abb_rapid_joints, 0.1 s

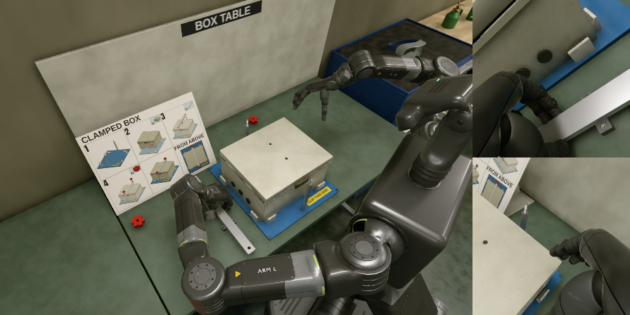R joints 112 79 -91 130 -91 63 -124, 391 -226 249, -3 35 -94, 100 9 0, 96, tips 15 -10 124, 21 99 126, 4 104 125, -12 104 122, -28 103 103. L joints 77 47 -86 84 116 -70 -76, 458 181 28, 0 0 -100, 26 97 0, 24, tips 15 -25 124, 23 -63 126, 6 -63 125, -10 -40 60, -20 -38 54. Torso joints 303. Base. Camera 65 588 943, 41 -52 -75, -77 -63 1
T_ROB_R: MoveAbsJ [112.1,78.5,-91.3,129.7,-91.4,63.3,-123.5], vmax, fine, tool0;
T_ROB_R: g_MoveTo 96.0;
T_ROB_R: Set_thumb [15.1,-10.0,123.7];
T_ROB_R: Set_index [20.7,99.2,126.2];
T_ROB_R: Set_middle [4.5,103.9,125.3];
T_ROB_R: Set_ring [-12.5,104.4,121.7];
T_ROB_R: Set_little [-28.1,103.2,102.9];
T_ROB_L: MoveAbsJ [76.6,46.6,-86.1,84.4,116.5,-69.5,-76.0], vmax, fine, tool0;
T_ROB_L: g_MoveTo 23.7;
T_ROB_L: Set_thumb [14.7,-24.6,124.4];
T_ROB_L: Set_index [23.4,-63.3,125.6];
T_ROB_L: Set_middle [5.8,-63.4,124.8];
T_ROB_L: Set_ring [-9.7,-39.8,60.3];
T_ROB_L: Set_little [-20.4,-38.2,54.3];
Set_torso [302.7];
Set_base [0.0,0.0,0.0];

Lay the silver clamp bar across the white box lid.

T_ROB_R: g_MoveTo 95.9;
T_ROB_R: Set_thumb [15.0,-10.2,124.0];
T_ROB_R: Set_index [20.5,103.2,124.8];
T_ROB_R: Set_middle [4.5,104.0,125.3];
T_ROB_R: Set_ring [-12.0,103.7,121.7];
T_ROB_R: Set_little [-28.1,103.4,103.2];
T_ROB_L: MoveAbsJ [77.0,46.7,-85.9,84.8,116.5,-69.9,-75.5], vmax, fine, tool0;
T_ROB_L: g_MoveTo 9.0;
T_ROB_L: Set_thumb [19.0,-61.8,109.4];
T_ROB_L: Set_index [20.7,-44.9,118.7];
T_ROB_L: Set_middle [5.2,-46.6,117.0];
T_ROB_L: Set_ring [-10.0,-40.2,60.6];
T_ROB_L: Set_little [-19.7,-38.1,54.1];
Set_base [-0.1,-0.1,0.0];
